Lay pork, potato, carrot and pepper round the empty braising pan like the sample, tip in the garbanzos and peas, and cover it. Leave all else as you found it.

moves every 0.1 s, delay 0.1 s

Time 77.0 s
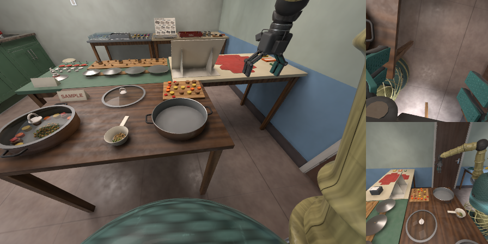C545 R585557380500600501600500506112e530461280

hold
R500499500
R500496500e500496500
R500492500e500492500
R499489500e500488500
R499486500e500485500
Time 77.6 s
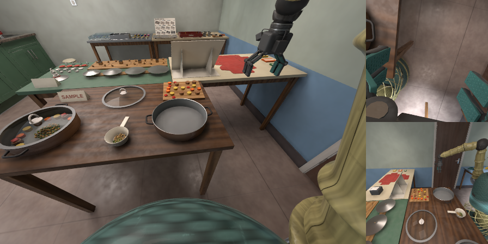C545 R585556380500600501600500506112e530461280

R500482500e500482500
R500479499e500480500
R500476499e500479499
R500475500e500479498
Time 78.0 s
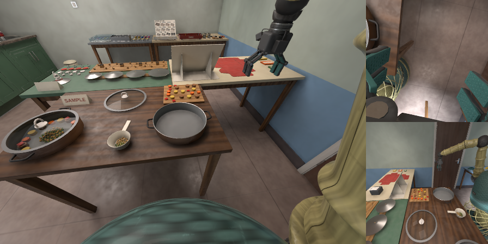C545 R585556380500600501600500506112e530461279

R500477500e500480499
R499479500e500480500
R499480500e500480500
R500480500e500480500
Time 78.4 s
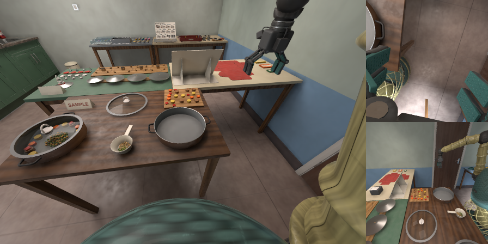C545 R585555380500600501600500506112e530460279

R500480500e500480500
R500481500e500480500
R500480499e500480500
R499480499e500480500
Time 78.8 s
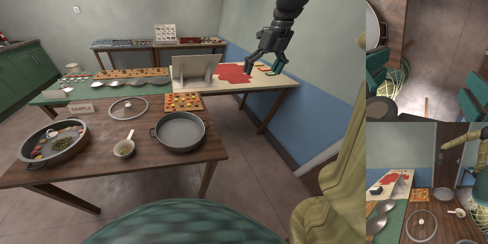C545 R585555380500600501600500506112e530460279

R499480500e500480500
R500479500e500480500
R500480500e500480500
R500480500e500480500
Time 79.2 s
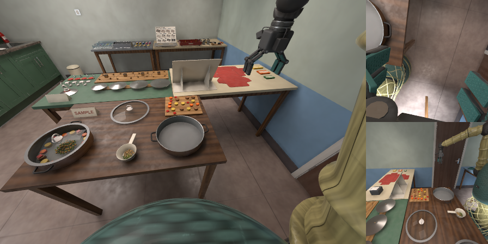C545 R585555380500600501600500506112e530460279

R500481500e500480500
R500481500e500480500
R499479500e500480500
R499479500e500480500
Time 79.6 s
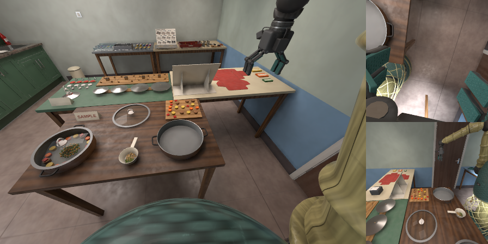C545 R585555380500600501600500506112e530460279

R500480499e500480500
R500480499e500480500
R500480500e500480500
R499479500e500480500
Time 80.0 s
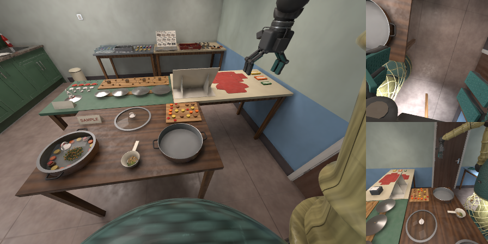C545 R585555380500600501600500506112e530460279

R499481500e500480500
R500481500e500480500
R500480500e500480500
R500479500e500480500
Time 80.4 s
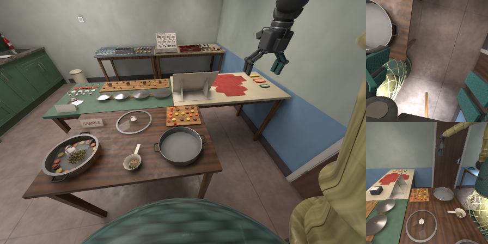C545 R585555380500600501600500506112e530460279

R500480500e500480500
R499480500e500480500
R499479500e500480500
R500479499e500480500
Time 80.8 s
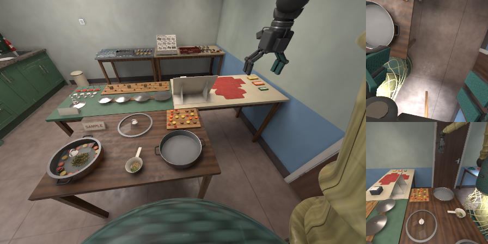C545 R585555380500600501600500506112e530460279

R500480499e500480500
R500481500e500480500
R500483500e500480501
R499486500e500480502
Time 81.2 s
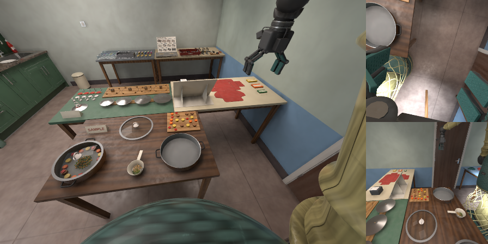C545 R585555380500600501600500506112e530460279

R499489500e500485502
R500493500e500492501
hold
hold
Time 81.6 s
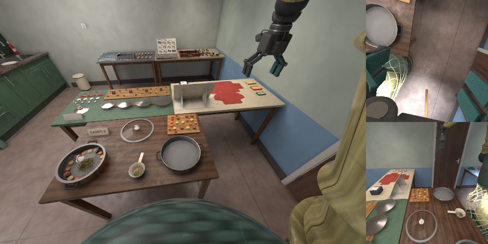C545 R585557380500600501600500506112e530461280

hold
hold
B500500503
B500500513
R499499500 B500500529
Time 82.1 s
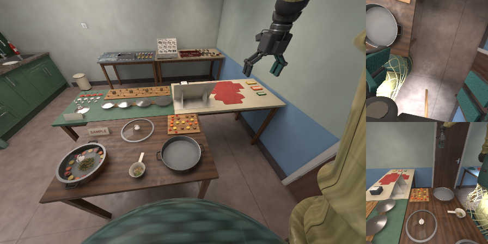C545 R585557380499600501600501506112e530461280

R497499501 B500500546
B500500557
R497499501 B500500564
B500500565
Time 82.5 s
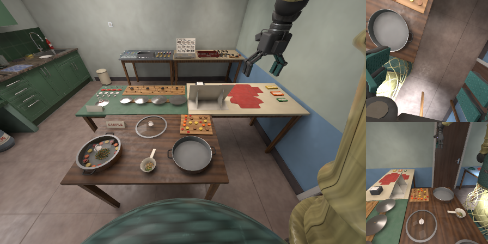C545 R584557380499600501600501506112e531461279

B500500561
B500500552
B500500539
B500500522
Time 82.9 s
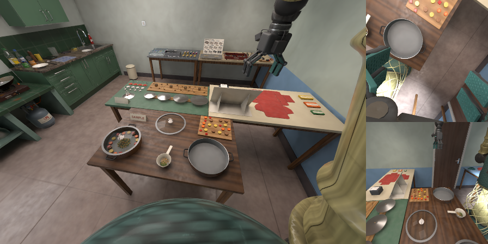C545 R584557380500600501600500506112e531461279

R502500498
R503500498
hold
hold
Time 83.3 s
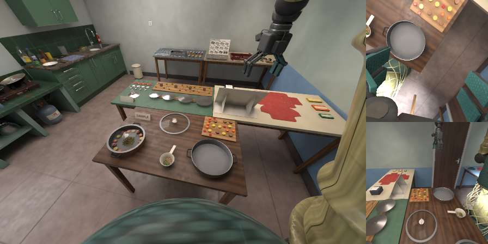C545 R585557380500600501600500506112e529461280

hold
hold
hold
R503512506500497500500
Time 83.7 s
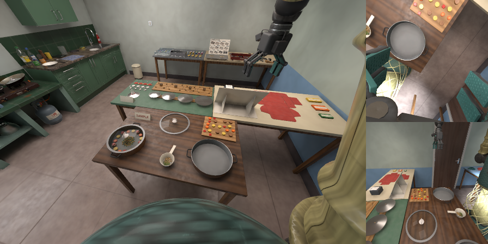C545 R585557380500600501600500506112e530461280

R504526514500493500500
R506538521500491500500
R509544525500489500500e521511533
R509546525500488500500e522514536
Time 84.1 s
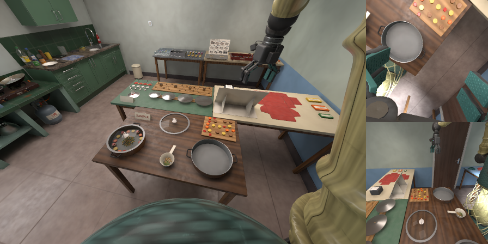C545 R587569387499600500599501516112e535462287

R508546525500488500500e523515535
R508546525501488500500e524517534
R508547525501488500460
R509546525501488500460
